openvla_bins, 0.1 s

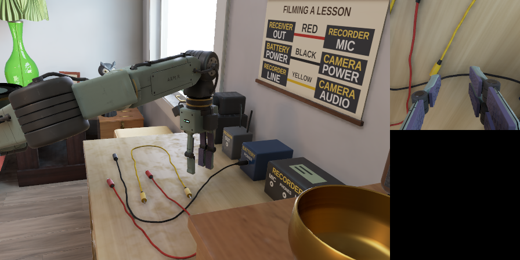R 9 85 832, -1 95 31, 69 -22 69, 42. Base. Camera 1241, 5 -94 -35

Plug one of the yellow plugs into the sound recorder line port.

123 132 126 127 148 136 89 128 128 128
